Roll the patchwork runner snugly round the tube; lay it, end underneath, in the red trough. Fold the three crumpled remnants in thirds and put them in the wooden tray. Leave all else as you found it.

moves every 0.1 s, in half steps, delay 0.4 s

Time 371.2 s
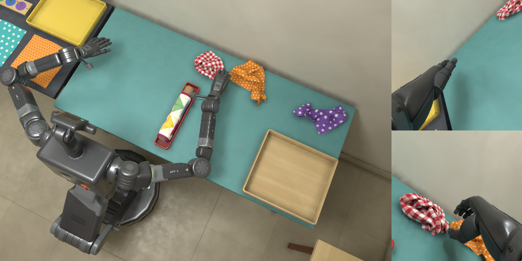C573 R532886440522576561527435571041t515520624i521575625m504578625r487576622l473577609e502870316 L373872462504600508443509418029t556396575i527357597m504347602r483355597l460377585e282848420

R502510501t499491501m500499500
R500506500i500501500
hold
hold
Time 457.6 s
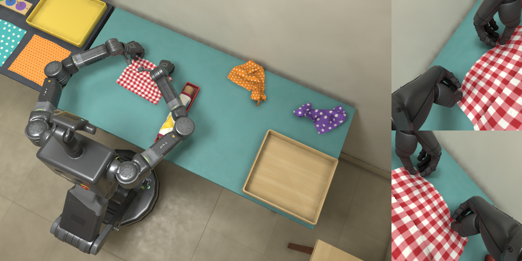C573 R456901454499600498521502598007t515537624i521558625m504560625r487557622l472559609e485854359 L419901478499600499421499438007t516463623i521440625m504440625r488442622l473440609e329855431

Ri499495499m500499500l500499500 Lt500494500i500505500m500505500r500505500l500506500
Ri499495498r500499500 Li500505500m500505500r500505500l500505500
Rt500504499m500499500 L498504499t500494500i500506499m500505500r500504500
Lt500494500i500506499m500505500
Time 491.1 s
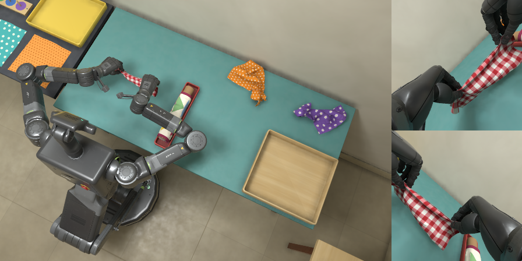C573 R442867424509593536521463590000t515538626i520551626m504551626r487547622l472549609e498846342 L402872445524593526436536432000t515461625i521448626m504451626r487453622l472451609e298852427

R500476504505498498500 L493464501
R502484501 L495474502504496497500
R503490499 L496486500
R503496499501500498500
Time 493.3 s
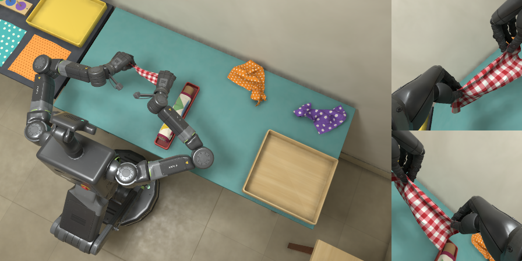C573 R464851422508590543517456588000t515538626i520551626m504551626r487547622l472549609e506841323 L423851441527590534444543430000t515461625i521448626m504451626r487453622l472451609e322842432

R514494496 L509494496
hold
L497498501
hold
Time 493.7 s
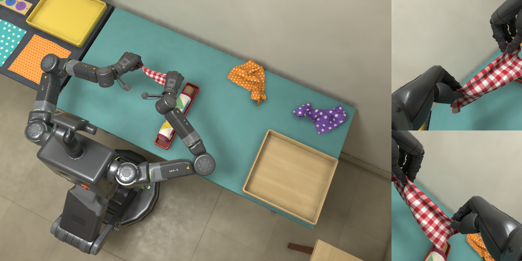C573 R473849420508590543517456588000t515538626i520551626m504551626r487547622l472549609e507840316 L432848439527590534443543430000t515461625i521448626m504451626r487453622l472451609e332839432

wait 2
B500499500
B500495500
B500490500
B499485500
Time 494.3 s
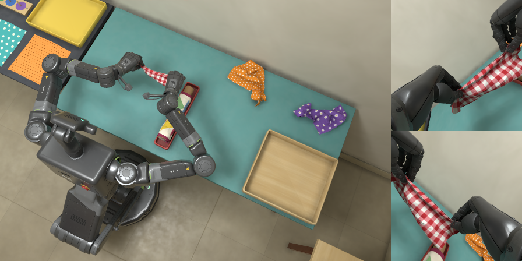C573 R474848420508590543517456588000t515538626i520551626m504551626r487547622l472549609e507840315 L433848439527590534444543430000t515461625i521448626m504451626r487453622l472451609e334839432

B499480500
B499475500
B499470500
B498465499
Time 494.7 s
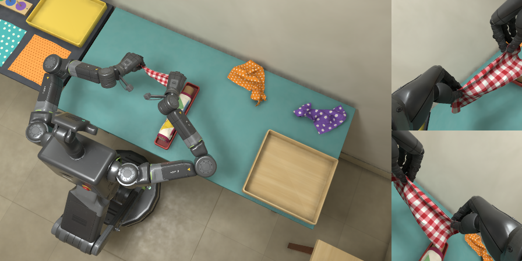C573 R476848419508590543517456588000t515538626i520551626m504551626r487547622l472549609e509840314 L435848438528590534444544430000t515461625i521448626m504451626r487453622l472451609e336839431

B498461499
B499457500
B499453500
B498449500
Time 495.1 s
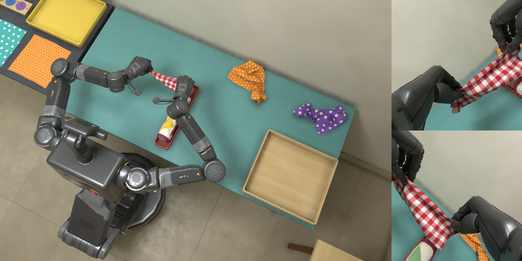C573 R486848414508590543517456588000t515538626i520551626m504551626r487547622l472549609e518840309 L445848433528590534444544430000t515461625i521448626m504451626r487453622l472451609e345839426

B497446499
B497443499
B498439499
B498438500
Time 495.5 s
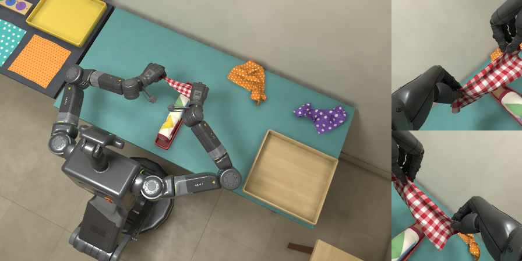C573 R503848405508590543517456588000t515538626i520551626m504551626r487547622l472549609e535840301 L463848424528590534443544430000t515461625i521448626m504451626r487453622l472451609e361839418

B497435500
B497434499
B497433499
B497432499
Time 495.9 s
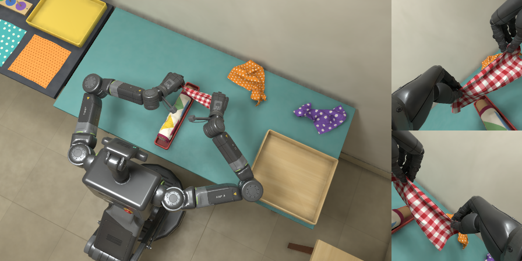C573 R526848393509590543518456588000t515538626i520551626m504551626r487547622l472549609e557840289 L485848412528590534443544430000t515461625i521448626m504451626r487453622l472451609e384839406

B498432500
B498432500
B497432500
B497432499
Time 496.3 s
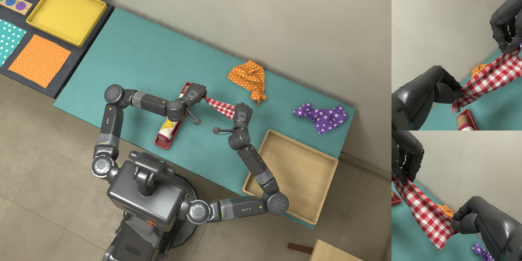C573 R552848379508590543518456588000t515538626i520551626m504551626r487547622l472549609e582840275 L512848398528590534443543430000t515461625i521448626m504451626r487453622l472451609e410839393

B497433499
B497435499
B498436499
B498438500
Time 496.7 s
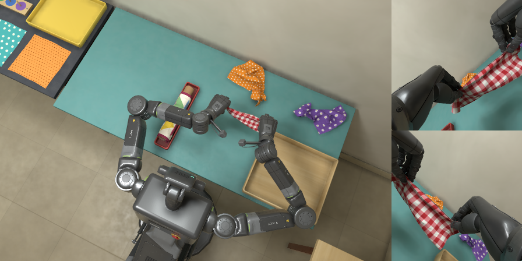C573 R579848365509590543518456588000t515538626i520551626m504551626r487547622l472549609e608840262 L538848385528590534443543430000t515461625i521448626m504451626r487453622l472451609e436839380

B498442500
B498445500
L493498501 B498448499
B498451499
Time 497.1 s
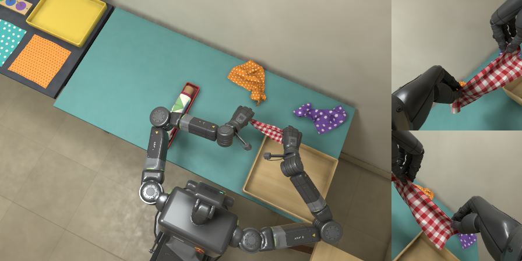C573 R604848352509590543518456588000t515538626i520551626m504551626r487547622l472549609e634840248 L564848371528590534443544430000t515461625i521448626m504451626r487453622l472451609e462839366

B498455499
B498459500
B498463500
B499468500
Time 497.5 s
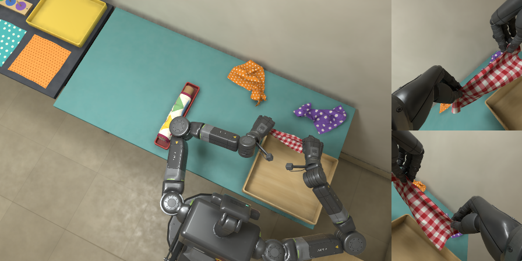C573 R625848341509590543518456588000t515538626i520551626m504551626r487547622l472549609e656840237 L585848360528590534443543430000t515461625i521448626m504451626r487453622l472451609e483839355

B499473500
B499478500
B499483500
B499488500
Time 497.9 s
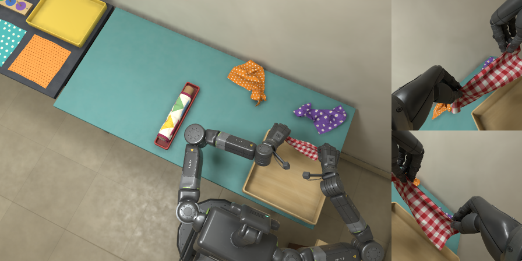C573 R641848332509590543518456588000t515538626i520551626m504551626r487547622l472549609e672840228 L600848352528590534443543431000t515461625i521448626m504451626r487453622l472451609e500839346

B500493500
hold
hold
hold
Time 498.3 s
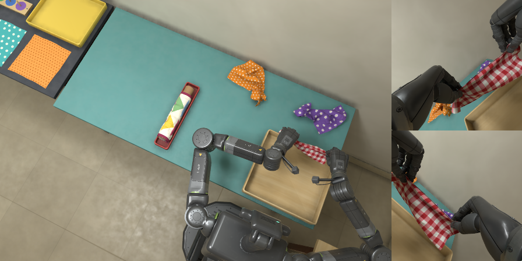C573 R649848328509590543518456588000t515538626i520551626m504551626r487547622l472549609e681840223 L608848348528590534443543431000t515461625i521448626m504451626r487453622l472451609e508839342

hold
hold
R498498499
hold
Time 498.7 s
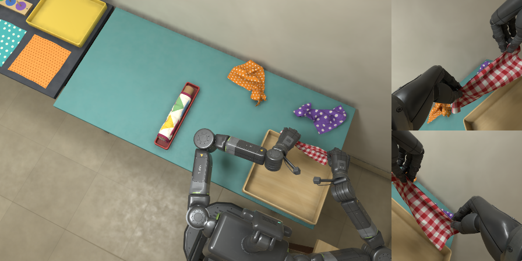C573 R650848328509590543518456588000t515538626i520551626m504551626r487547622l472549609e682840223 L609848348528590533443543430000t515461625i521448626m504451626r487453622l472451609e510839341

hold
hold
R503504506503500499500 L503504506501500498500
R510510515 L509510516504500497500
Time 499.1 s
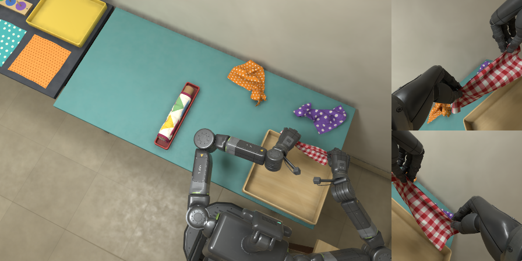C573 R650848328509590543518456588000t515538626i520551626m504551626r487547622l472549609e682840222 L609848347528590534443543431000t515461625i521448626m504451626r487453622l472451609e510839341

R519520528505500498500 L518520530504500497500
R524526540505500498500 L522526539505500496500
R525530543507500499500 L525532543506500494500
R526530544508500498500 L525532543507502495500
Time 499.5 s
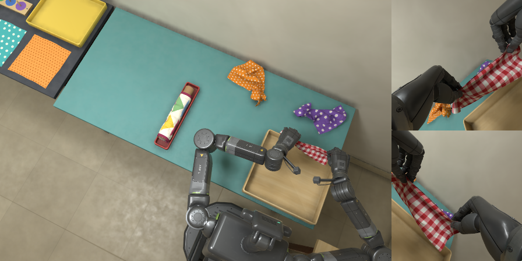C573 R650849329509589544518455588000t515538626i520551626m504551626r487547622l472549609e682840223 L610849348528590534443544431000t515461625i521448626m504451626r487453622l472451609e510839341

R526530541508500498500 L526532541507502495500
R522530539508500498500 L524530540507500495500e508520498
R521532534508500498500 L521534534506500494500e505520498
R517534527508500498500 L516534529506500494500
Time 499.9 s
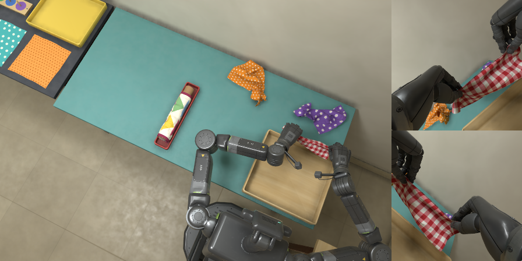C573 R655854337509588547518452586000t515538626i520551626m504551626r487547622l472549609e682844225 L615854356530588537444548432000t515461625i521448626m504451626r487453622l472451609e511843341

R510536519505500498500 L510536519505500496500
R504536514505500498500e496516503 L506536514505500496500
R501534507 L502536505
R498532499503500499500 L497534501502500496500
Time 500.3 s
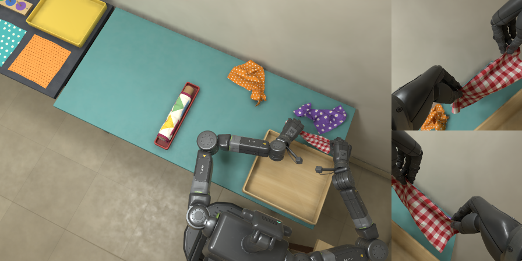C573 R660861345511585552517447583000t515538626i520551626m504550626r487547622l472549609e681848228 L620861364533585540445552434000t515461625i521448626m504451626r487453622l472451609e513848340

R494530490 L494530490501500498500
R491526484 L489526483500500500500
R487520477 L485520476
R483518473497500501500 L483520473497500501500
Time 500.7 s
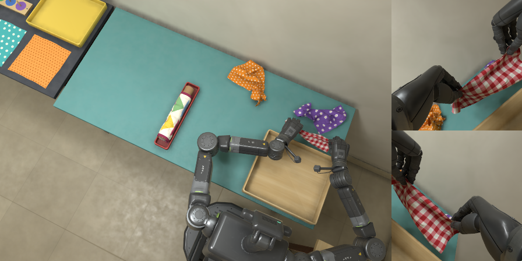C573 R662868347511583554517445582000t515538626i520551626m504550626r487547622l472549609e680852228 L622868367535583542447555436000t515461625i521448626m504451626r487453622l472451609e513853340

R484518471 L484518471497500501500
R484518471497500501500 L484518471
R484518471 L484520471499500502500e491506500
R484518471497500501500 L483518473498500504500
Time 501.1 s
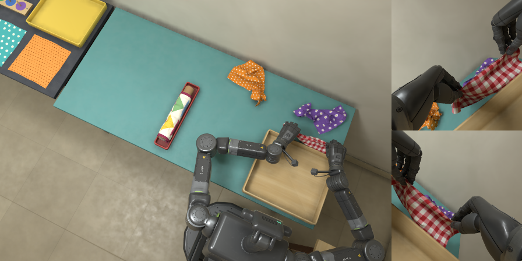C573 R660874344511583554517445582000t515538626i520551626m504550626r487547622l472549609e680855225 L620874363535583542447555436000t515461625i521448626m504451626r487453622l472451609e511857339

R484518471496500500500 L485518474
R485520474496500500500 L485518474496500503500
R486520475496500500500 L485520474496500503500
R485520476496500500500 L486520475496500503500
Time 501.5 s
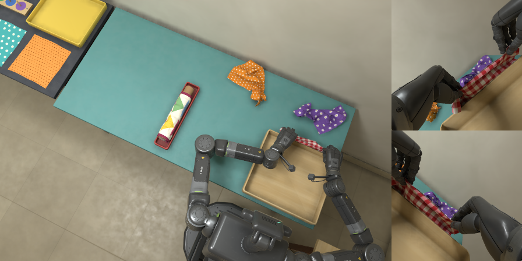C573 R657878338511584553517446582000t515538626i520551626m504550626r487547622l472549609e681857221 L617878357534584541446554435000t515461625i521448626m504451626r487453622l472451609e510860339

R487518477496500500500 L485520476496500503500
R487518477496500500500 L485518476496500503500
R488520476495500502500 L485520476496500503500
R486520475 L487520477496500503500
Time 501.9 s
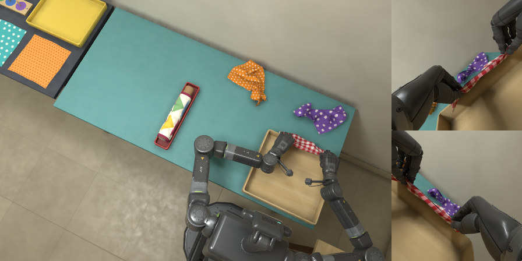C573 R655882333510586550518449584000t515538626i520551626m504550626r487547622l472549609e681857218 L615882352533586540445551434000t515461625i521448626m504451626r487453622l472451609e509861338

R485518476495500502500 L487518477496500503500
R486518479 L487518477496500503500
R488516480495500502500 L486518479495500504500e498504499
R488516480493500501500 L488518480495500504500
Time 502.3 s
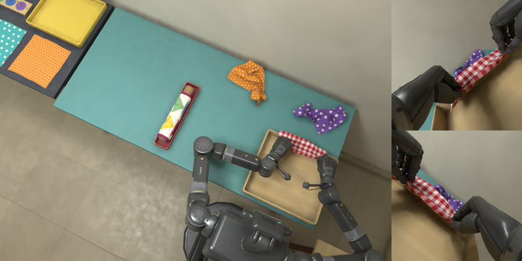C573 R653887328510587548518451585000t515538626i520551626m504551626r487547622l472549609e681858215 L612887348531587538444549433000t515461625i521448626m504451626r487453622l472451609e508864338

R488516480493500501500 L490516481495500504500
R488518480493500501500 L488516480495500504500
R488518480493500501500e501496494 L488516480493500505500
R490516481493500501500e503492495 L490516481493500505500
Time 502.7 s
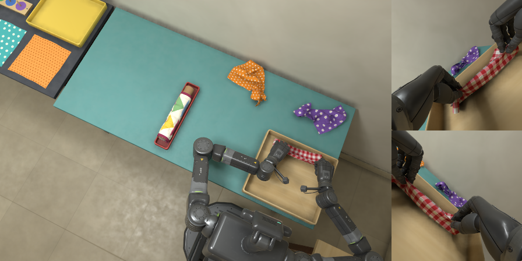C573 R650891324509589545518454587000t515538626i520551626m504550626r487547622l472549609e681859212 L610891343529589535443546432000t515461625i521448626m504451626r487453622l472451609e507866337

R491512484495500502500 L491514484
R490512485495500502500 L490512485496500503500
R492508489496500500500 L492508489496500503500
R494506490496500500500 L493506492
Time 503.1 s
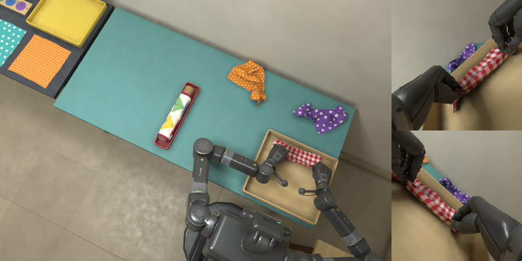C573 R648895320508591540519459589000t515538626i520551626m504551626r487547622l472549609e681859211 L608895339526591532442541430000t515461625i521448626m504451626r487453622l472451609e507868337

hold
L497500496
L498498499
hold
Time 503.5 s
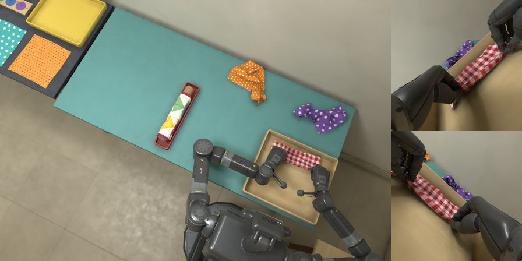C573 R647897317508592537519462591000t515538626i520551626m504551626r487547622l472549609e681858210 L607897337524593529441538429000t515461625i521448626m504451626r487453622l472451609e507869336

hold
hold
hold
R496498500 L496498500
R495498502 L495498502
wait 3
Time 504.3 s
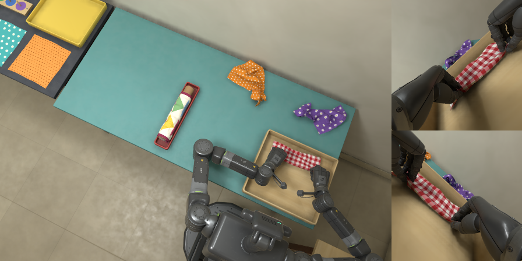C573 R647898317508593536519463591000t515538626i520551626m504551626r487547622l472549609e681858210 L607898336524593529441538429000t515461625i521448626m504451626r487453622l472451609e507870336

R499496497495500502500t502518494i500491497m500495498l500501500 L497496496495500504500t501484494i499510496m500504497r500499500l500499501
R498496495489500503500t501513496i500495498m500498499r500502500l500503500 L496496495491500509500t501489496i500506497m500501498r500497500l500497501e506484506
R498494492482500504500t500501498i500507501m500506499r500511501l500507500 L494494494486502513500t500501499i500497499m500493499r500490500l500490500
R497496489478500504500t500504498i500504500m500502499r500505500l499505500 L490496493483502516500t500499499i500500499m501497499r500494500l501495500
R498496490475500505500t500498499i500509500m501508500r500508500l500509500 L490496493479500518500t500506500i500494499m501492500r500492500l502494500
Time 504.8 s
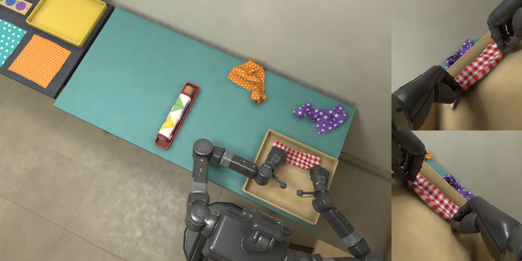C573 R647898317508593536519463591000t515538626i520551626m504551626r487547622l472549609e681858211 L607898337524593529441538429000t515461625i521448626m504451626r487453622l472451609e507870336

R497496489472500505500t500500499i501508500m500502501r500501499l500503500 L490496493477500517500t500505500i500496499m500496500r500497500l500496500
R497494489472500505500t500494500i500509498m500506500r500507499l500507500 L491496491477500517500t500509500i500491499m500492500r500492500l500492500
R495496488472500505500t500498500i500502499m500501500r500502500l500502500 L491496491479500518500t500503500i500497500m500497500r500497500l499495500
R494496490479500505500t500493501i500504500m500506500r500507500l500507500 L491496491483500514500t500506500i500494501m500493500r500493500l500493500
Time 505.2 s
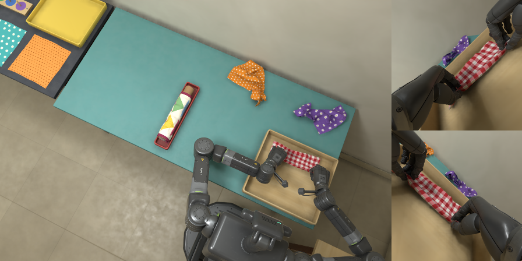C573 R647898316505596526520473594000t515538625i521552626m504554625r487554622l472554609e681856213 L606898335517596521438527426000t515460624i521446626m504446625r487446622l472444609e508866337

R495498488486500504500t500497500i500501500m500503500r500503500l500503500 L491498491490500510500t500503500i500497501m500496500r500496500
R495498488490500502500t500492500i500507500m500508500r500508500l500508500 L490500488492500507500t500508500i500492500m500492500r500491500l500491500
R493498487491500500500t500498500i500501500m500502500r500501500l500502500 L490498488494500506500t500503500i500498500m500498500r500497500l500497500
R493498487493500501500t500494500i500506500m500506500r500506500l500506500 L490498488495500504500t500507500i500494500m500494500r500494500l500494500
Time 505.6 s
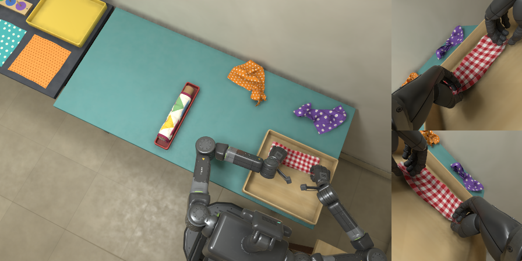C573 R646897313502600508521492598010t515535624i521561625m504559625r487559621l472561609e682854217 L604897333505600506436507424014t515468624i521438624m504439625r487439622l472437610e511864337

R493498487495500502500t500490500i500509500m500509500r501509500l500509500 L492498489495500504500t500509500i500492500m500492500r500492500l500492500
R495490488t500489500i500511500m500511500r500511500l500510500 L492492489t500508500i500492500
R494482490i500507500m500507500r500507500 L493482492e498486504
R495472493503500499500 L494474494502500496500
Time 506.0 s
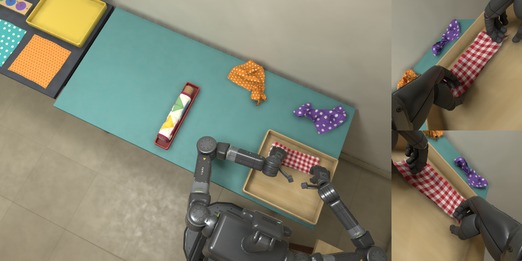C573 R646898310500600499521501598022t515529624i521565625m504565625r487566622l472568609e682853219 L602898331499600499436498423026t515474624i521432625m504432625r487431622l472429610e512863338

R496468495505500498500 L494468494505500496500
R497462496505500498500 L495462497506500494500
R499456497508502498500 L496456500507500495500
R501450503510502498500 L494450506507498495500
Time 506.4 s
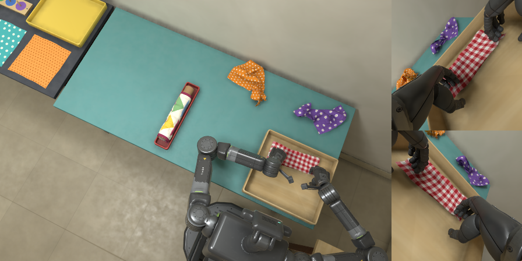C573 R645896308499600497521503598042t515518624i521576625m504576625r487576622l472578609e682852218 L601896329497600497436495423042t515482624i521424625m504425625r487424622l472422610e513862338

R502444505511504497500 L495444509508496493500
R502440508511504497500 L495440513509496491500
R502438508511504497500 L495440513509496491500
R502446508510504498500e501480503 L494446511508496493500
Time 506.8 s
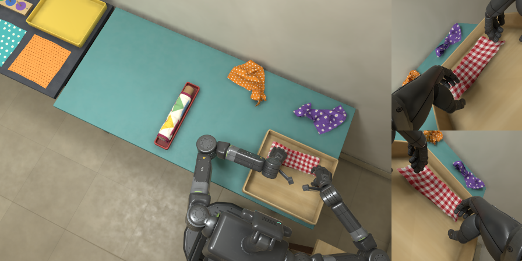C573 R645889307500600501521499598044t515517624i521576625m504576625r487577622l472578609e682850217 L600890329500600501436500423043t515483624i521424625m504424625r487423622l472422610e512859338

R503452506508504498500 L495454509507496495500
R503464504506502497500 L496464507
R501474503505502498500 L497474505504498497500e500482504
R499484502 L496484503
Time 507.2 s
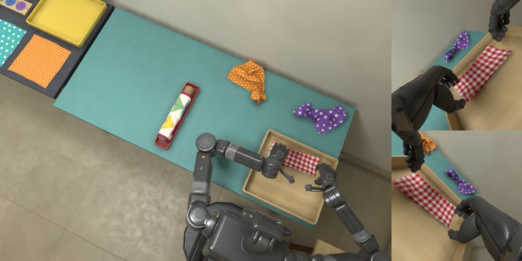C573 R646878309502600508524491597044t515517624i521576625m504576625r487577622l472578609e683847217 L600878331505600507438508422043t515483624i521424625m504424625r487423622l472422610e512854339

hold
hold
hold
B501500500
